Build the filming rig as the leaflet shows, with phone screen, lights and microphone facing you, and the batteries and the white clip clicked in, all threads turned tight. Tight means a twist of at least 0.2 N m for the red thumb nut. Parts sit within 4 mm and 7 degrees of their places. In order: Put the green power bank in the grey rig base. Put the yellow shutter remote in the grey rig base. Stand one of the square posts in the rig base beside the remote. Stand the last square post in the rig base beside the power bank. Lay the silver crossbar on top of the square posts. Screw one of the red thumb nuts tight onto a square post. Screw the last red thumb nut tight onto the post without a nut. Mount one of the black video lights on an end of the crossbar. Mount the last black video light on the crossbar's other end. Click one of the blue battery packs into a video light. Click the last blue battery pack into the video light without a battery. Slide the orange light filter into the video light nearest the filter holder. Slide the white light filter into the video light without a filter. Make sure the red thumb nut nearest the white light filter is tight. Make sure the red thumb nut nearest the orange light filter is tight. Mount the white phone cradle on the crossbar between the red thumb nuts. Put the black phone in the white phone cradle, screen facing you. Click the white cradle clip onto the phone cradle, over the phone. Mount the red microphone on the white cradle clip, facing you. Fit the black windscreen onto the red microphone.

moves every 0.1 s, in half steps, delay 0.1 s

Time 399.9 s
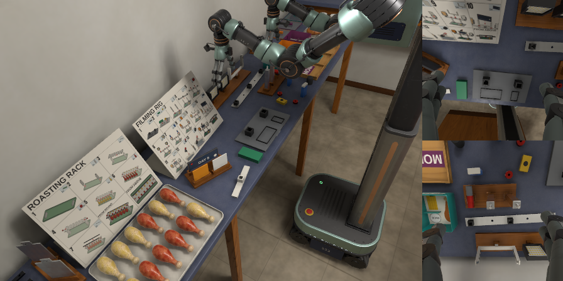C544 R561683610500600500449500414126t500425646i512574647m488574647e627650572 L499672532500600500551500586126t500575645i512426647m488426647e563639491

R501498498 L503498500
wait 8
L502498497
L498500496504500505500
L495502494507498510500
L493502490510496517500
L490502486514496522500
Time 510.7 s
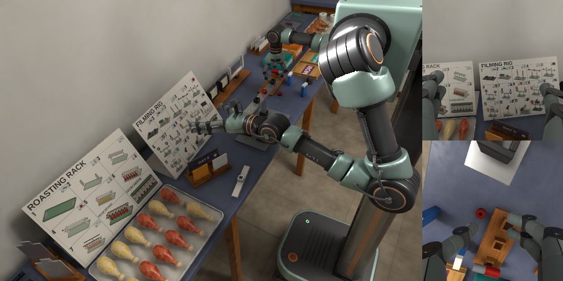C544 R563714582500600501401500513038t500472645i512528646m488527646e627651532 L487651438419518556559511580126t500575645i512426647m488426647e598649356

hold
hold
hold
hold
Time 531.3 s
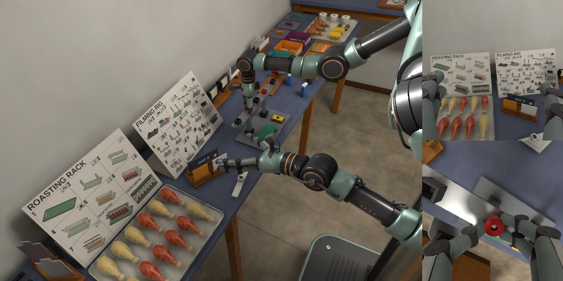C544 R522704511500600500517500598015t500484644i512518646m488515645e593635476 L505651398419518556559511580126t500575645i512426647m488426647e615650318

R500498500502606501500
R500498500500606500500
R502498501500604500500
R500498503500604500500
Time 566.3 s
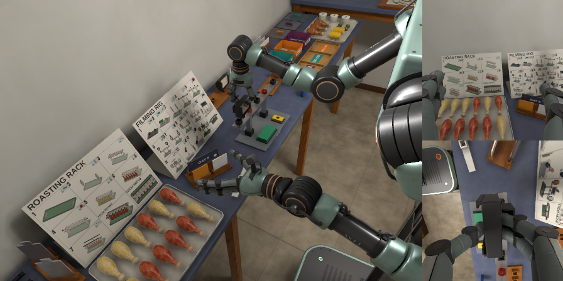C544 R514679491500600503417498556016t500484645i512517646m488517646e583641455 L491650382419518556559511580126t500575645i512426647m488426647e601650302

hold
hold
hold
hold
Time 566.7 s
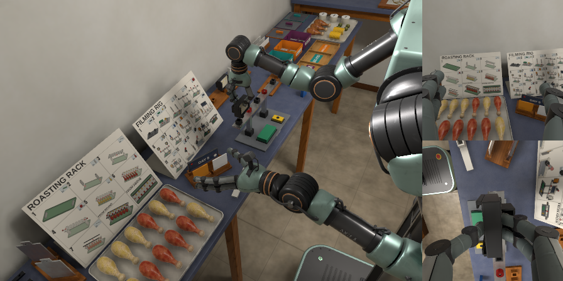C544 R514680493500600502417499556016t500484645i512517646m488517646e582641455 L491651384419518556559511580126t500575645i512426647m488426647e601650303

hold
hold
hold
hold
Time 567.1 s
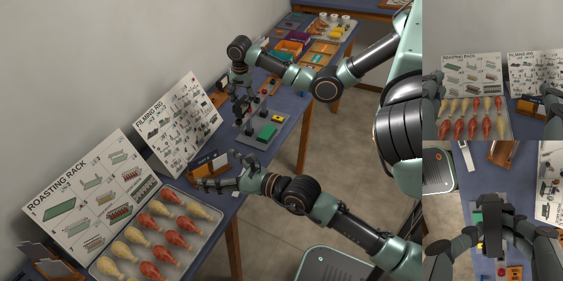C544 R514680492500600502417499556016t500484645i512517646m488517646e582641455 L491651383419518556559511580126t500575645i512426647m488426647e601650303

R490496503
R479494505498502499500
R479500505497502500500
R487508505
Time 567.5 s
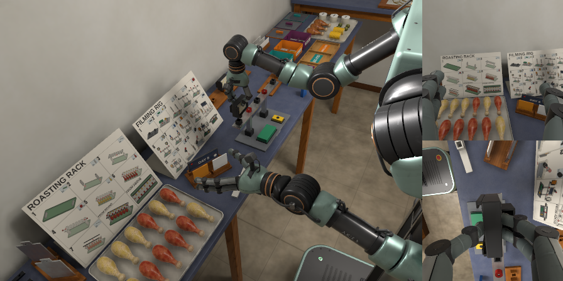C544 R510680493501600501418500557016t500484645i512517646m488517646e580638457 L491651383419518556559511580126t500575645i512426647m488426647e601650303

R496508502
hold
hold
hold
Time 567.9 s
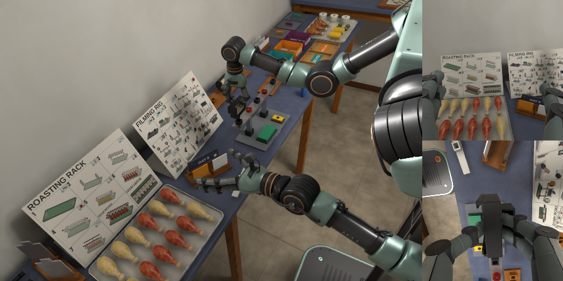C544 R509681493500600501418500557016t500484645i512517646m488517646e579637457 L491651384419518556559511580126t500575645i512426647m488426647e601650303

hold
hold
R502500497502500501500
R503502495
R506504495
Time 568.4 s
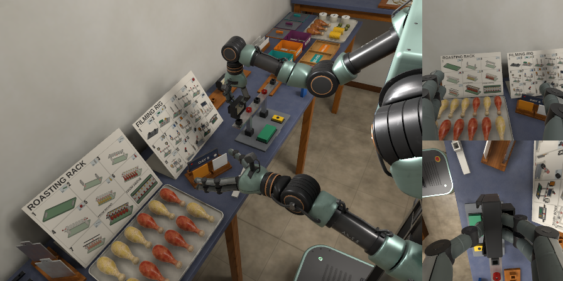C544 R509682493500600502418499557016t500484645i512517646m488517646e580638456 L491651384419518556559511580126t500575645i512426647m488426647e601650303

R505506496
R504508498
R501508498
R502508501
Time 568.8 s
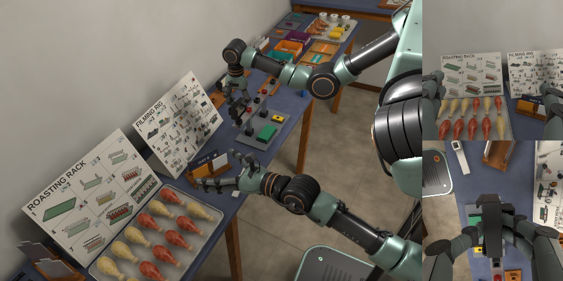C544 R510684492500600502418499557016t500484645i512517646m488517646e580639456 L491651384419518556559511580126t500575645i512426647m488426647e601650303

R502508501
R503508500
R504508498
R503508500
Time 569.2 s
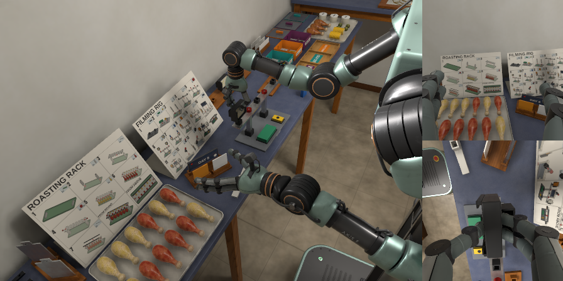C544 R510686493500600502418499557016t500484645i512517646m488517646e581639456 L491651384419518556559511580126t500575645i512426647m488426647e601650303

R501508498
R501506498
R503508500
R503506500
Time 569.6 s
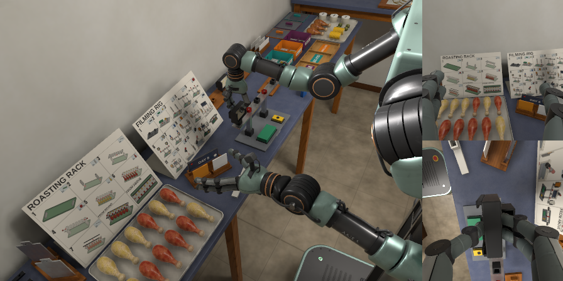C544 R510688492500600502418499557016t500484645i512517646m488517646e581639456 L491651384419518556559511580126t500575645i512426647m488426647e601650303

R503502500
hold
hold
R503500500500498500500t500514494i500488496m500487495
R503498500t500501500i500499500m500499500
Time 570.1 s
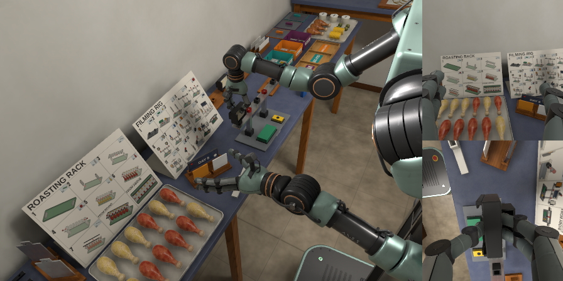C544 R510688492500600502418499557016t500484645i512517646m488517646e581639456 L491651383419518556559511580126t500575645i512426647m488426647e601650303

Rt500499500i500501500m500501500
Rt500498500i500503500m500503500
Rt500497500i500503500m500503500
R503496500t500495500i500505500m500505500
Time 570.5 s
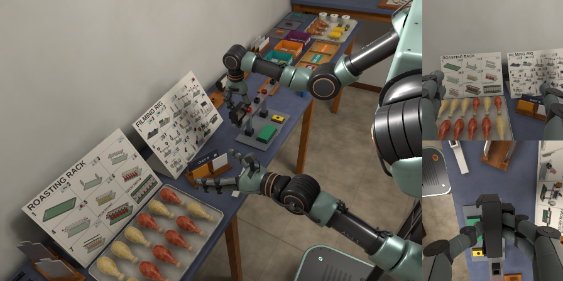C544 R510689492500600502417499556022t500481645i512520647m488520646e581639456 L491651384419518556559511580126t500575645i512426647m488426647e601650303

R503482500t500495500m500503500
R503468502499500502500m500502500
R514464518497500508500i500501500
R529468538492500514500t500497500i500502500m500503500
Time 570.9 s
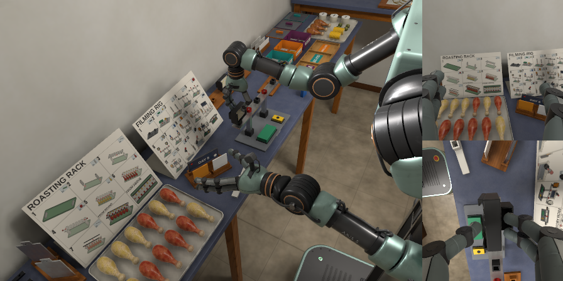C544 R511683494497600501417497556030t500476645i512523647m488523646e582640457 L491651383419518556559511580126t500575645i512426647m488426647e601650303

R544486556489498519500
R554502565487496522500
R560528557483496517500
R553546543483496510500
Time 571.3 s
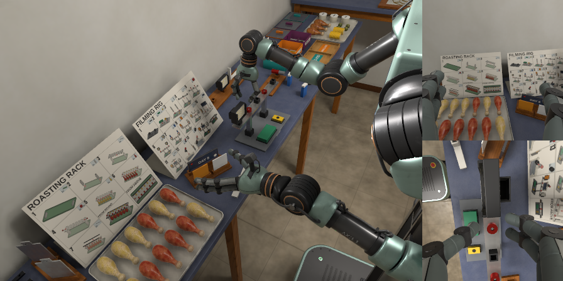C544 R521684506484598491417491555035t500473645i512525647m488526647e596645469 L491651384419518556559511580126t500575645i512426647m488426647e601650302

R543552526486498502500
R532546513491498499500
R518528505
R507508500498500499500
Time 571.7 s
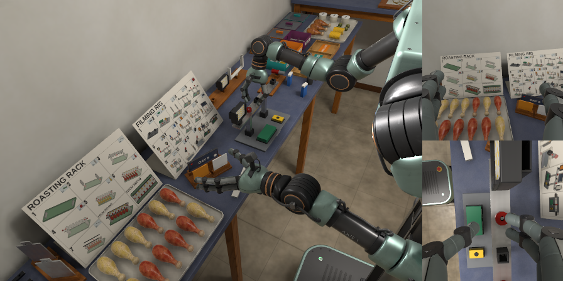C544 R528694510483597483416495554035t500473645i512525647m488526647e602646474 L491651384419518556559511580126t500575645i512426647m488426647e601650303

hold
hold
hold
B504497500
B511492500
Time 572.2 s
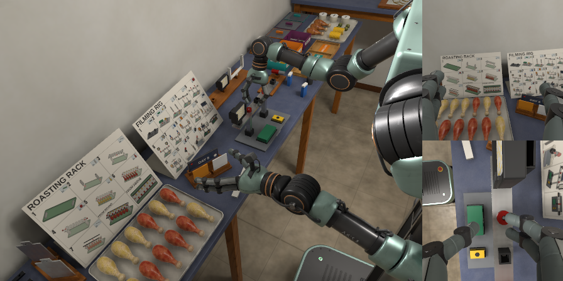C544 R528694510484597483416495554035t500473645i512525647m488526647e602646475 L491651384419518556559511580126t500575645i512426647m488426647e601650303

B520486500
B527480500
B535474500
B541470500
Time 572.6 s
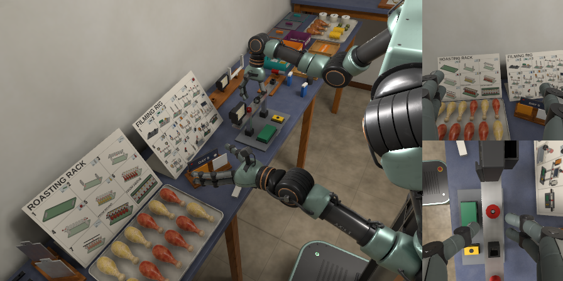C544 R523693519484597483416495554035t500473645i512525647m488526647e596645487 L487650393419518556559511580126t500575645i512426647m488426647e595650316

B546466500
B549464500
B553461500
B555460500
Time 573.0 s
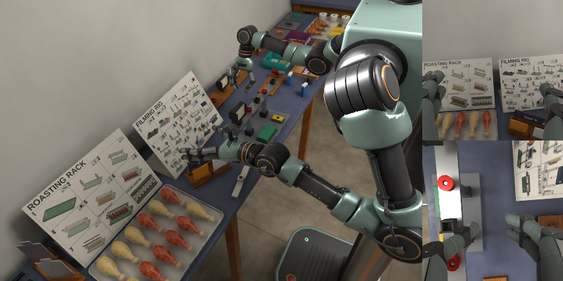C544 R513694544484597483416495554035t500473645i512525647m488526647e586645511 L477651417419518556559511580126t500575645i512426647m488426647e585650340

B556458501
R500500503 B554460500
B555460500
B551463500
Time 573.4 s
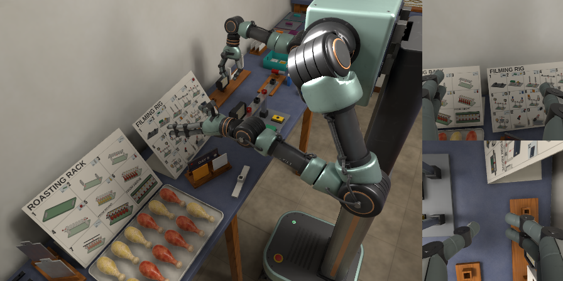C544 R501694571484597483416496554035t500473645i512525647m488526647e574645539 L465651445419518556559511580126t500575645i512426647m488426647e573650367

B547466500
B541470500
B535474500
B529478500
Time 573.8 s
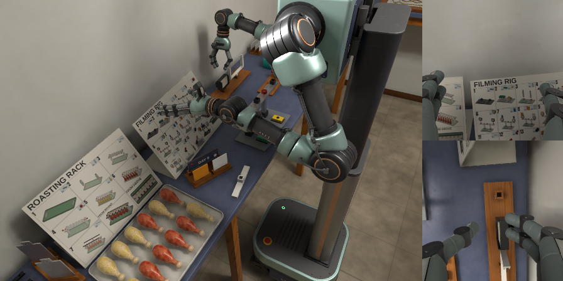C544 R492694594484597483416496554035t500473645i512525647m488526647e566646559 L455651468419518556558511580126t500575645i512426647m488426647e565649388

B522484500
B514490500
hold
hold
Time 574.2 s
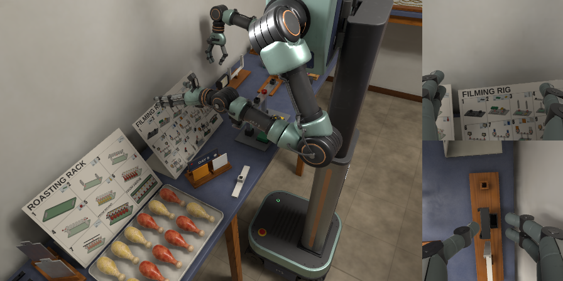C544 R488694604484597482416496554035t500473645i512525647m488526647e563646567 L451651478419518556558511580126t500575645i512426647m488426647e562649395

hold
hold
hold
hold
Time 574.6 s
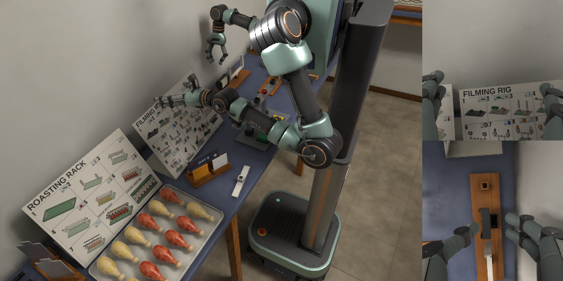C544 R488693602484597483416495554035t500473645i512525647m488526647e562645567 L452650475419518556558511580126t500575645i512426647m488426647e561650395

hold
hold
hold
hold
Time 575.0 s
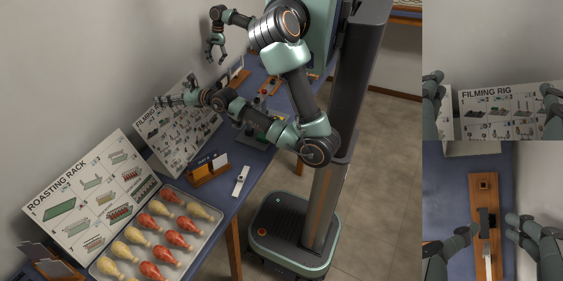C544 R488694603484597483416496554035t500473645i512525647m488526647e562646567 L451651477419518556559511580126t500575645i512426647m488426647e561650395

R512524501498500499500
R520554507495500497500
R526572508492498497500
R527572507
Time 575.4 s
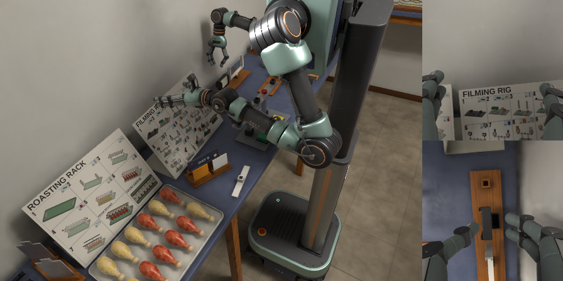C544 R491701603485597480416498554035t500473645i512525647m488526647e563646568 L451651476419518556558511580126t500575645i512426647m488426647e561650395

R524564505498500499500
R517548500
R508524499500500500500
hold
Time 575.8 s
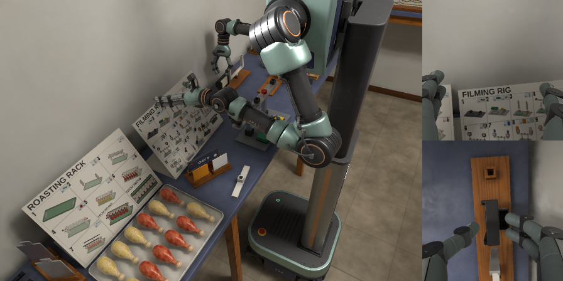C544 R495714604486597478416500554035t500473645i512525647m488526647e565646568 L451651476419518556559511580126t500575645i512426647m488426647e561650395

hold
hold
hold
R501510498
R500522500
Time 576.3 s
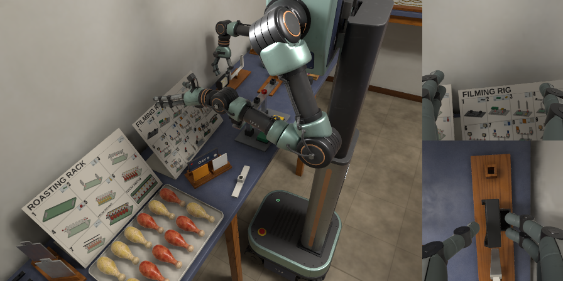C544 R494715604486597478416500554035t500473645i512525647m488526647e564646568 L451651476419518556559511580126t500575645i512426647m488426647e561650395

R500530500
R500530500t500504500i500496500m500496500
R501524498t500512500i500489500m500488500
R501516498t500507499i500495499m500495499
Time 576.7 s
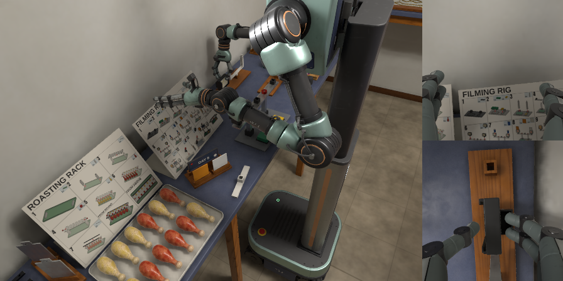C544 R494721605486597478416500554031t500475645i512523647m488524647e562644568 L451651476419518556558511580126t500575645i512426647m488426647e561650395

R501508498t500502500i500497500m500498500
Rt500502500i500498500m500499500
Rt500513496i500490497m500490497
Rt500522490i500482493m500482493
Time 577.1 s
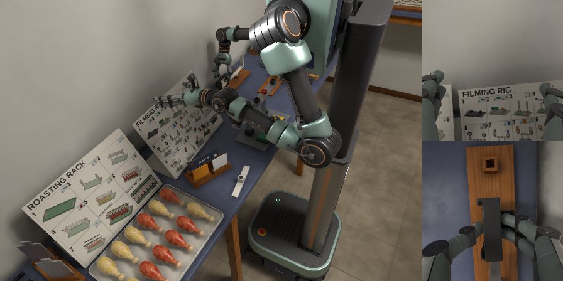C544 R494723604486597478416500554020t500481645i512518647m488519646e561644568 L451651476419518556558511580126t500575645i512426647m488426647e561650395

Rt500526487i500479491m500479492
Rm500480492
Ri500479491
hold
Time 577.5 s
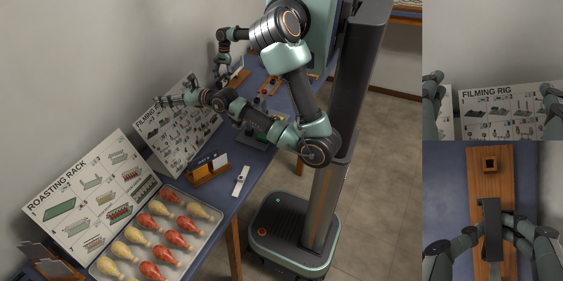C544 R494723604486597478416500554016t500484645i512517646m488517646e561644568 L451651476419518556558511580126t500575645i512426647m488426647e561650395

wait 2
R503490500500502500500
R503484500502502501500
R503474500502502501500
R502466497
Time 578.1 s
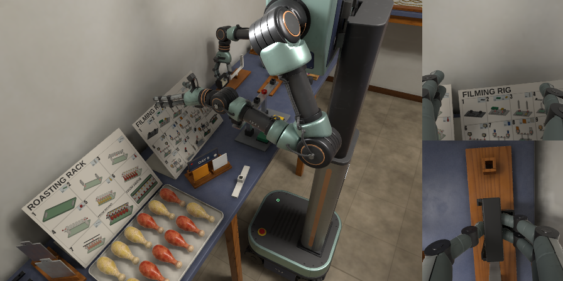C544 R494720605485597479416499555016t500484645i512517646m488517646e563645568 L451651476419518556559511580126t500575645i512426647m488426647e561650395

R501460498
R501466498
R501478498
hold
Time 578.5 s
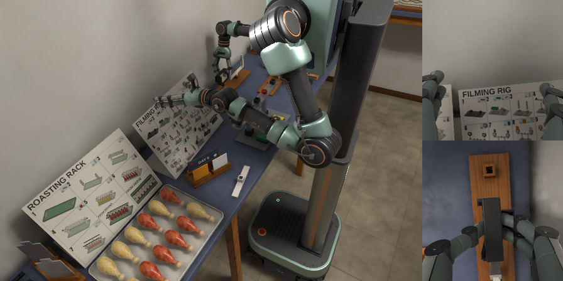C544 R494714605485597479416499555016t500484645i512517646m488517646e565646568 L451651476419518556559511580126t500575645i512426647m488426647e561650395

hold
hold
R513488495
R526478491
R535466493497502500500
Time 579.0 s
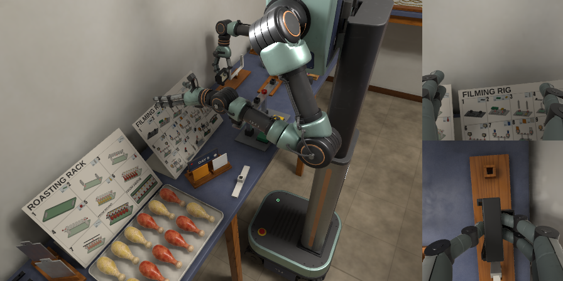C544 R496713604485597479416499555016t500484645i512517646m488517646e568648567 L451651476419518556559511580126t500575645i512426647m488426647e561650395

R536458494
R525470496
hold
R501498498
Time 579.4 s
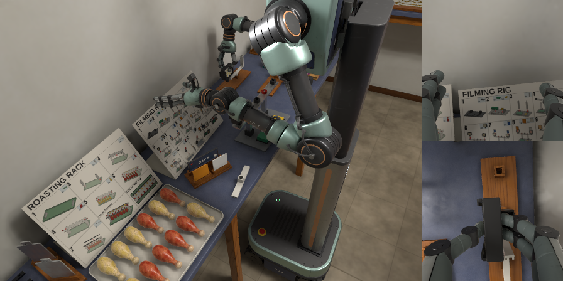C544 R502706603485596478417499556016t500484645i512517646m488517646e574649568 L452650476419518556559511580126t500575645i512426647m488426647e561650395

hold
hold
hold
B497502500
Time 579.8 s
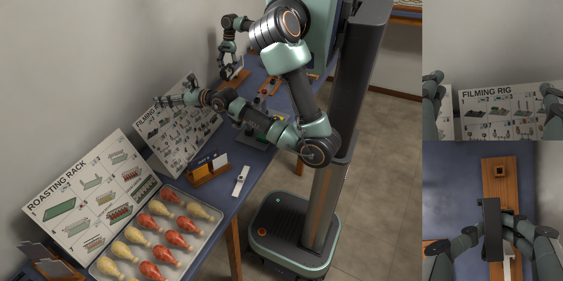C544 R501707603485596478417500556016t500484645i512517646m488517646e574649568 L451651476419518556559511580126t500575645i512426647m488426647e561650395

B487507500
R502496497 B474514500
B461521500
B453526500
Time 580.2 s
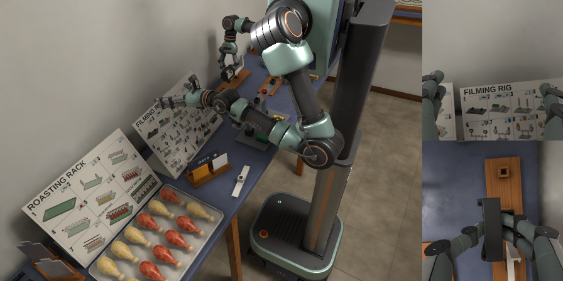C544 R505708598486596477417501556016t500484645i512517646m488517646e580650558 L455651471419519556558511580126t500575645i512426647m488426647e568649385

B449528500
B451527500
B457524500
B467519499
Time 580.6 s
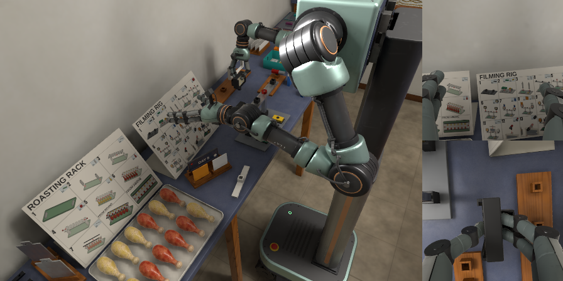C544 R519706574485596479417499556016t500484645i512517646m488517646e591649538 L469650447419518556558511580126t500575645i512426647m488426647e579650365

B480511499
hold
hold
hold
